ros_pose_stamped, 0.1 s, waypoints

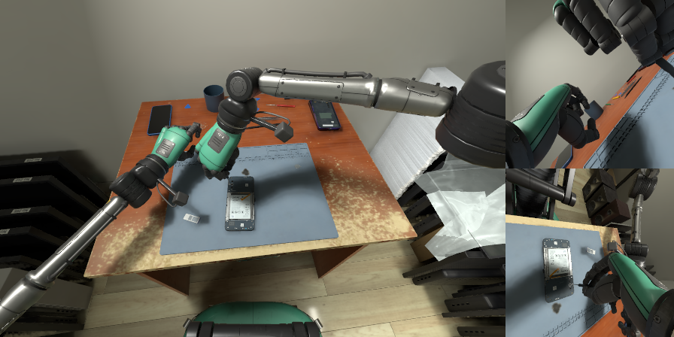R 453 67 844, 28 0 -96, -72 66 -22, 0, tips 14 35 124, 21 50 123, 4 52 123, -9 33 67, -19 34 62. L 574 161 824, 74 -24 -63, -53 37 -76, 11, tips 17 -29 106, 18 -65 108, 7 -44 74, -10 -40 66, -21 -39 60. Base. Head 0 44. Camera 148 0 1257, 60 0 -80, 0 -100 0
right_pose: {position: {x: 0.4529, y: 0.0673, z: 0.8442}, orientation: {x: -0.410, y: 0.901, z: -0.061, w: 0.130}}
right_gripper: {position: 0.0004}
right_thumb: {thumb_x: 0.0137, thumb_y: 0.0353, thumb_z: 0.1245}
right_index: {index_x: 0.0210, index_y: 0.0497, index_z: 0.1227}
right_middle: {middle_x: 0.0042, middle_y: 0.0517, middle_z: 0.1229}
right_ring: {ring_x: -0.0087, ring_y: 0.0328, ring_z: 0.0672}
right_little: {little_x: -0.0195, little_y: 0.0338, little_z: 0.0622}
left_pose: {position: {x: 0.5742, y: 0.1614, z: 0.8245}, orientation: {x: -0.460, y: 0.777, z: -0.322, w: 0.283}}
left_gripper: {position: 0.0106}
left_thumb: {thumb_x: 0.0174, thumb_y: -0.0286, thumb_z: 0.1063}
left_index: {index_x: 0.0178, index_y: -0.0648, index_z: 0.1078}
left_middle: {middle_x: 0.0065, middle_y: -0.0436, middle_z: 0.0740}
left_ring: {ring_x: -0.0096, ring_y: -0.0400, ring_z: 0.0659}
left_little: {little_x: -0.0209, little_y: -0.0392, little_z: 0.0597}
base: {forward: 0.0000, left: 0.0000, turn_left: 0.000}
head: {pan: 0.003, tilt: 0.766}

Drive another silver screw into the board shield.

right_pose: {position: {x: 0.4528, y: 0.0682, z: 0.8442}, orientation: {x: -0.346, y: 0.927, z: -0.070, w: 0.125}}
right_gripper: {position: 0.0010}
right_thumb: {thumb_x: 0.0122, thumb_y: 0.0384, thumb_z: 0.1237}
right_index: {index_x: 0.0209, index_y: 0.0490, index_z: 0.1226}
right_middle: {middle_x: 0.0044, middle_y: 0.0500, middle_z: 0.1225}
right_ring: {ring_x: -0.0088, ring_y: 0.0320, ring_z: 0.0678}
right_little: {little_x: -0.0190, little_y: 0.0334, little_z: 0.0625}
left_pose: {position: {x: 0.5749, y: 0.1613, z: 0.8249}, orientation: {x: -0.461, y: 0.777, z: -0.322, w: 0.281}}
left_gripper: {position: 0.0111}
left_thumb: {thumb_x: 0.0173, thumb_y: -0.0280, thumb_z: 0.1065}
left_index: {index_x: 0.0180, index_y: -0.0647, index_z: 0.1078}
left_middle: {middle_x: 0.0065, middle_y: -0.0437, middle_z: 0.0742}
left_ring: {ring_x: -0.0096, ring_y: -0.0400, ring_z: 0.0658}
left_little: {little_x: -0.0215, little_y: -0.0390, little_z: 0.0589}
base: {forward: 0.0007, left: -0.0001, turn_left: 0.000}
head: {pan: 0.004, tilt: 0.766}
